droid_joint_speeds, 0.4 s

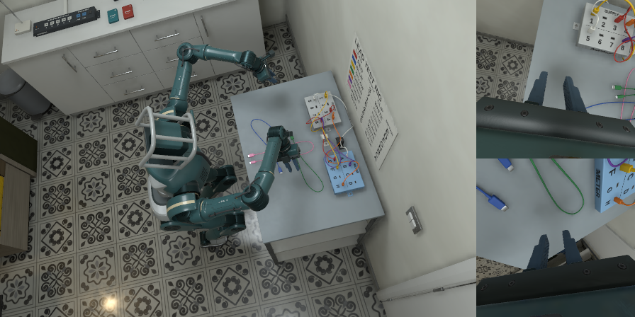R joints 112 11 -108 81 -89 102 -12, 523 -107 116, 20 -48 -85, 94 -16 31, 25. L joints 132 61 -121 98 -86 70 35, 541 349 173, 48 0 -88, 0 -100 1, 29. Torso joints 247. Base. Camera 405 -710 1699, -7 41 -91, 97 -19 -16

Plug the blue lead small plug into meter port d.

[-0.16, -0.69, -0.20, -0.72, 0.12, 0.15, -0.81, 0.77, 0.06, 0.07, 0.00, 0.04, 0.04, 0.11, -0.04, 0.74, 0.000, 0.000, 0.000, 0.000]
